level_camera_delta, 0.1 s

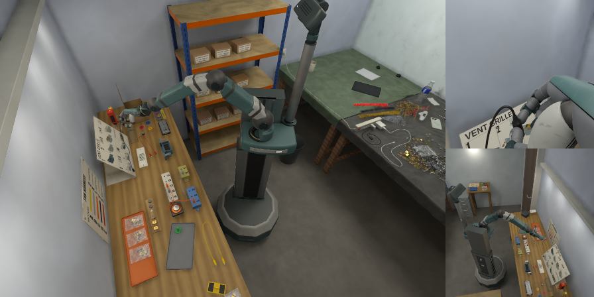R -555 878 954, -50 76 -41, -77 -18 61, 2, tips 18 34 106, 19 57 108, 6 44 67. Base. Camera 1311, 0 75 67, 100 0 0

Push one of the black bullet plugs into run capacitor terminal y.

R526521469497497500498t500501499i501497498m500500499 B500500500
